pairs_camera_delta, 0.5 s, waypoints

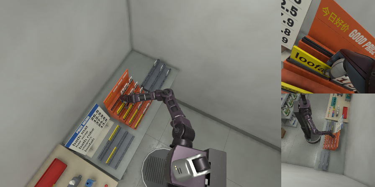R -145 79 1377, -6 50 86, -78 -56 27, 1, tips 12 31 105, 20 43 106, 5 45 105, -8 36 47, -18 35 43. Base. Camera 1483, -1 -45 -90

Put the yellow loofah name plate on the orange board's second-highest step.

position x=-1 y=+3 z=+1 rotation rx=+1.8 ry=+0.9 rz=-0.4 grip=-1 thumb thumb_x=+3 thumb_y=+14 thumb_z=-5 index index_x=-1 index_y=-2 index_z=-1 middle middle_x=-1 middle_y=-5 middle_z=-2 ring ring_x=+0 ring_y=-1 ring_z=+0 little little_x=+0 little_y=+0 little_z=+0 | base forward=+0 left=+0 turn_left=+0.0
